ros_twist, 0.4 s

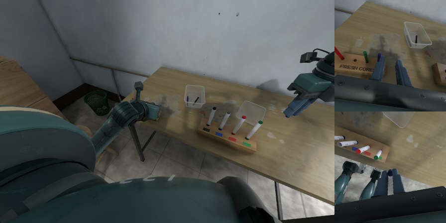R 513 -189 222, -1 0 -100, 56 -83 0, 12. L 441 266 116, 83 5 -55, 6 -100 0, 26. Base. Camera 101 36 496, 62 31 -72, 45 -89 0

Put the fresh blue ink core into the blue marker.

right_twist: {linear: {x: 0.000, y: 0.000, z: 0.000}, angular: {x: 0.00, y: 0.00, z: 0.00}}
right_gripper: {position: 0.000}
left_twist: {linear: {x: -0.008, y: 0.059, z: -0.002}, angular: {x: 0.00, y: 0.04, z: 0.06}}
left_gripper: {position: 0.026}
cmd_vel: {linear: {x: 0.000, y: 0.000}, angular: {z: 0.000}}
